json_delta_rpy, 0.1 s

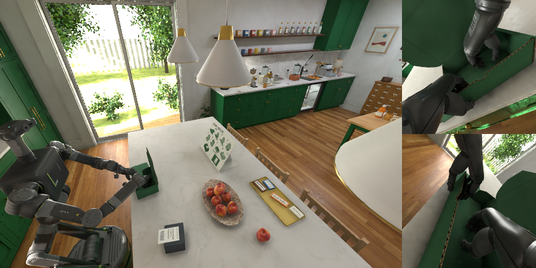R 558 -38 18, 15 0 -99, 14 99 2, 28, tips 16 27 124, 21 70 125, 4 70 126, -13 70 121, -28 72 109. L 463 55 26, 0 0 -100, -99 -12 0, 18, tips 15 -43 124, 21 -84 125, 4 -69 125, -13 -69 122, -28 -68 110. Base. Camera 658 -1024 1042, 29 80 -53, 94 -35 -1

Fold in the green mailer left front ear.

{"right": {"grip": 0.36}, "left": {"grip": 0.00, "thumb": {"thumb_x": 0.8, "thumb_y": -5.6, "thumb_z": -4.9}, "index": {"index_x": 0.0, "index_y": 4.1, "index_z": -1.4}, "middle": {"middle_x": 0.1, "middle_y": 1.9, "middle_z": -1.2}}}
